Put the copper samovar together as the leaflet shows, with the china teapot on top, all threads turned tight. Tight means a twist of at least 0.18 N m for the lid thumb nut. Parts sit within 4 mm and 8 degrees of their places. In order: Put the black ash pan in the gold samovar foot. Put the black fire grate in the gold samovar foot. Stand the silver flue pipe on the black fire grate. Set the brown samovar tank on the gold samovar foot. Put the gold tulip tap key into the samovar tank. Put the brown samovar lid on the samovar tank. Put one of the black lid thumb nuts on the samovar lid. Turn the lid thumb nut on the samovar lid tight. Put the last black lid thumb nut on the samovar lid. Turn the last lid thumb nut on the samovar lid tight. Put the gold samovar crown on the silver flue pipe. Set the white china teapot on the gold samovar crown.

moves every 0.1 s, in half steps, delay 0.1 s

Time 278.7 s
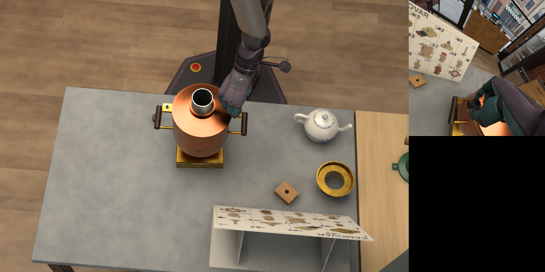C565 R536877451501600500448500415010t514528624i515563625m506544569r490540561l479540555e518743492

R499498506500646502500i502488496m500500497r500501497l500501498
R501498508502646502500
R501498508502646500500m500500497r500501498l500501498
R501498506502646500500
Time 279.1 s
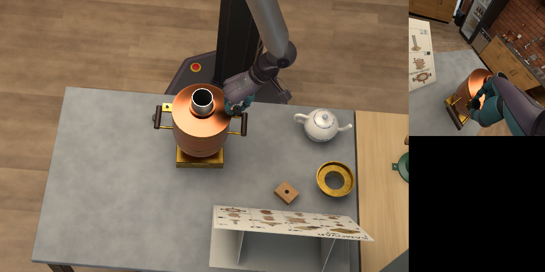C565 R535877451500600499403500474010t514528624i516563625m506544565r490541558l478541553e527747487

R501498506502644500500
R501498506502644500500t504517495m500501498r500501499l500501499
R501498506502646498500
R501498504502644498500
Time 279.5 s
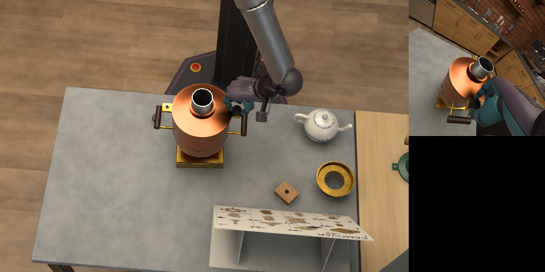C565 R536877451499600499412500547011t515528624i516563625m506545563r490541557l478541552e525755482

R501498504502636498500r500502499
R501498504502622500500e440542496
R499498504502586500500
R498498502500550500500
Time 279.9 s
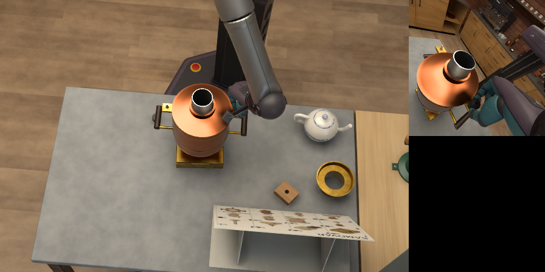C565 R536877451500600500463500593011t516529624i516564625m506545562r490543556l478542551e518763480

hold
hold
hold
hold
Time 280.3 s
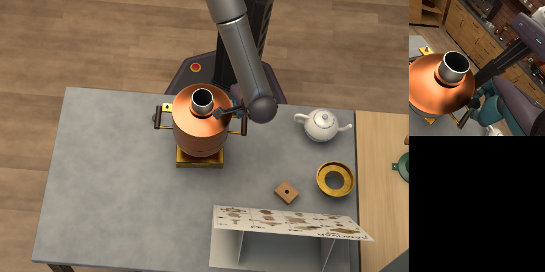C565 R536877451500600500477500597011t515529624i516564625m506545562r490543556l478542551e514765480

Rt502512497i501490497
R499498504500494500500t501504499i500497499
R499498504500484500500t500499500i500501500
R499498504500466500500t500497500i500503500
R499498504500432500500t500497500i500503500
R500498502500400500500
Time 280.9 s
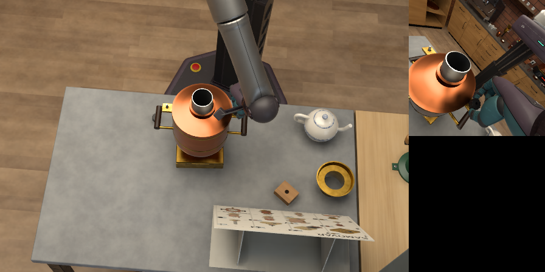C565 R536877451500600500471500596014t515527624i515566625m506545562r490543556l478542551e515764480

R500498502500374500500
R500498502500362500500
R500498502500358500500t500499500i500501500m500499504r500498504l501498502
R500498502500356500500m500498507l500499503
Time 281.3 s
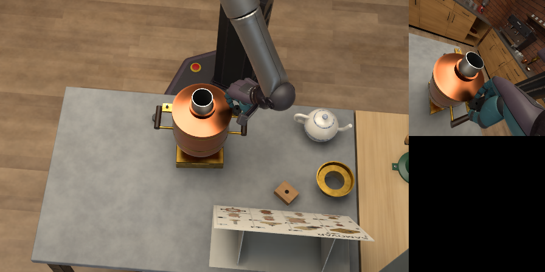C565 R536877451500600500424500565017t515525624i515568625m506545562r490543556l478542551e521760481

R500498502500356500500i500501500m500499508r500498507l501498506
R502496502500356500500i500501500m500500503
R501496504498356500500m500500502r500499504l501499504
R501498504498356500500m500500502
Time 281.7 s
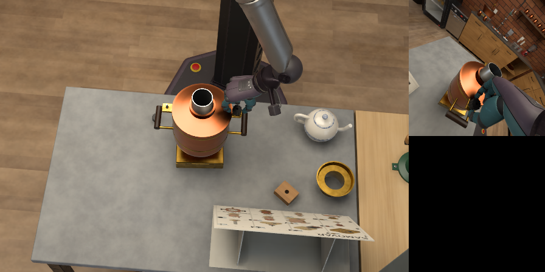C565 R535877451500600500400500495017t515524624i515569625m506544570r490541562l479539557e524752484

R501498506500356500500r500500502l500500502
R503498508500356500500m500500502r500500502
R503498508500356500500m500500502e431474536
R502498510500358500500m500500502e401488540
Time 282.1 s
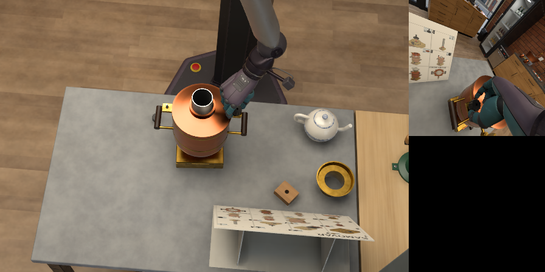C565 R536877450500600500431500428017t515524624i515570625m507543571r490540565l479539559e522745489

R499500508500364498500m500500502
R497498509500376498500
R497498507500410498500
R495498505
